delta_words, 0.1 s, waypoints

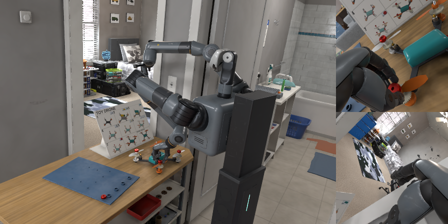R -109 358 1726, 11 90 41, -30 -37 88, 96, tips 17 -13 122, 29 106 123, 6 107 125, -18 107 121. L 22 743 1354, -2 100 2, 86 2 -52, 18, tips 21 -30 123, 25 -65 125, 6 -64 124, -14 -43 57. Base. Camera 828, 3 32 95, 100 -8 0

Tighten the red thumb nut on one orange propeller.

R right 0 ccw 1 tipright 1t500500500i500500500m500500500r500500500 L right 0 ccw 3 close 1t500499500i500499500m500499500r500500500 B500500500
